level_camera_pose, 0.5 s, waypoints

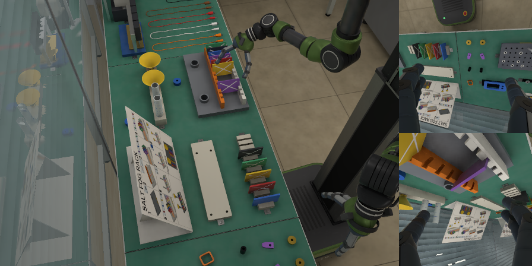R 135 1135 1104, -42 69 -58, 85 7 -53, 118, tips 0 -68 145, 12 67 147, -12 67 147. L 355 927 343, -18 96 22, 5 23 -97, 126, tips 0 75 145, 12 -74 147, -12 -74 147. Base. Camera 1299, 0 83 56, 100 0 0
R534784526458569442585507447118t500500500i500500500m500500500 L589732336482596522505523403126t500500500i500500500m500500500 B500500500

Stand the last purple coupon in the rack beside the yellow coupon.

R532789525490593464599506489118t500501500
